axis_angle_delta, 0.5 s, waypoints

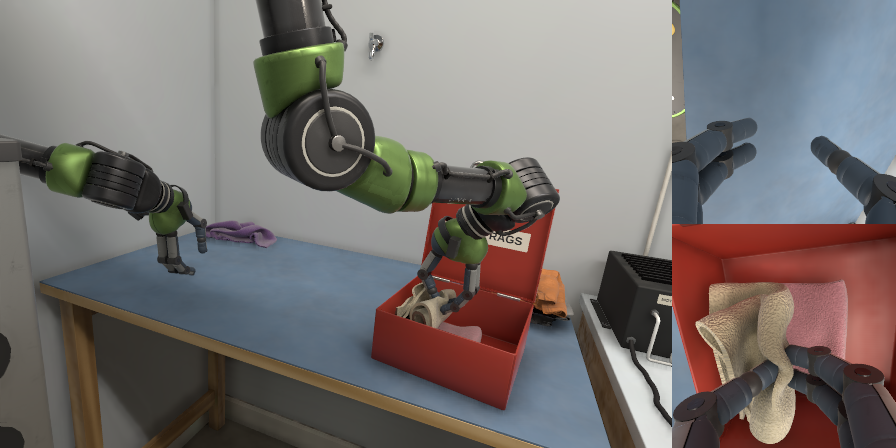R 428 -406 99, 7 11 -99, -12 -99 -11, 2, tips 0 -12 144, 12 9 145, -12 7 147. L 337 74 108, 44 -5 -90, 89 13 43, 44, tips 0 31 145, 12 -30 146, -12 -30 146. Base. Camera -257 -481 397, 89 38 -25, 41 -91 7

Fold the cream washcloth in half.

right position: -0.5 -3.7 -3.0; rotation: 0.83 0.56 0.00 6.1; gripper: 0.0; thumb: 0.0 2.1 -1.1; index: 0.0 -1.7 -0.7; middle: 0.0 -1.9 -1.0
left position: 0.0 0.0 0.0; gripper: 4.4; thumb: 0.0 0.0 0.0; index: 0.0 0.0 0.0; middle: 0.0 0.0 0.0
base: 0.0 0.0 0.0
